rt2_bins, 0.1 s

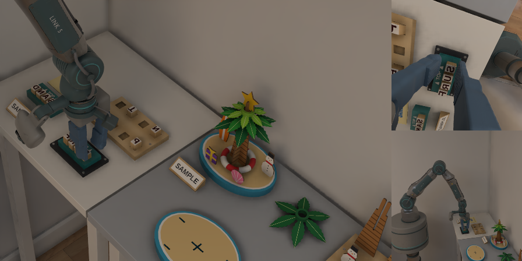R 499 -81 874, 1 0 -100, -100 3 -1, 28. Camera -76 -844 1928, 54 44 -71, 69 -72 9

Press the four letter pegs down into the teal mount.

0 131 132 128 128 128 128 174
